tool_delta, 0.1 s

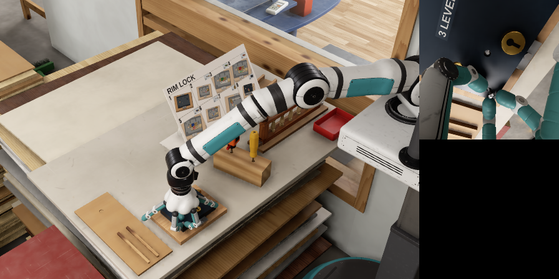R -85 1264 1106, 0 100 0, 24 0 -97, 17, tips 0 -16 133, 112 -37 130, 10 13 133, -10 14 133, -113 -37 129. Base. Camera 1303, 0 64 77, 100 0 0

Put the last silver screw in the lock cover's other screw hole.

R501499499500500500499t500500501i500500500m500500500r500500500l500500500 B500500500
